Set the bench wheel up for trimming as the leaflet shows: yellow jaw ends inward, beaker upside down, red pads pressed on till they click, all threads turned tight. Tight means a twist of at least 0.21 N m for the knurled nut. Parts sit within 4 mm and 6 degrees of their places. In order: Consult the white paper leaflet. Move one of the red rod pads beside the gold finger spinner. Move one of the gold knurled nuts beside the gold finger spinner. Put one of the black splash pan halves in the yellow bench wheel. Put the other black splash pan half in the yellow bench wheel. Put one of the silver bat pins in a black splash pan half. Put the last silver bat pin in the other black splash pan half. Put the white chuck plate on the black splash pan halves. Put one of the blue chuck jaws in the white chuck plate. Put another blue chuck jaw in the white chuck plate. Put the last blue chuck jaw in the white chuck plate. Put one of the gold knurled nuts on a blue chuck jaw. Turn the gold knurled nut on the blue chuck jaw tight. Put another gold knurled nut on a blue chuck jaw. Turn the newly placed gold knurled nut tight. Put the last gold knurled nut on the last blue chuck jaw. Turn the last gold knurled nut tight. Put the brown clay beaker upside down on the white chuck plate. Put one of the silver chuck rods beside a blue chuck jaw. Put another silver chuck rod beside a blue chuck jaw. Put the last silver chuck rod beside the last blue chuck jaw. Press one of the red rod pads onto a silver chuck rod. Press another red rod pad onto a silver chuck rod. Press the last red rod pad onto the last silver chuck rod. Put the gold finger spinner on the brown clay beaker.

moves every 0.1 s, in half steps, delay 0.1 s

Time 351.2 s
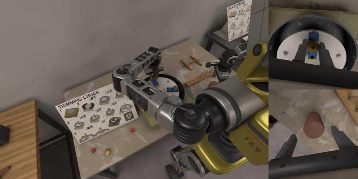C552 R608690395500600500508500600084e671599395 L508679402500600500598500521027e473604342

L502506500500534500500
L500506500500534500500
L500506500500534498500
L500506500498532500500
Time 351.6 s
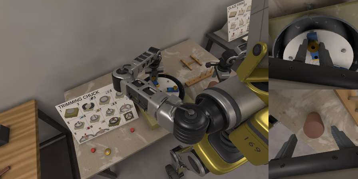C552 R608690395500600500508500600084e671599395 L508679402500600501600500497025e473604342

L500506498498532500500
L500506498500536500500
L500504498500538500500
L500504498500538500500
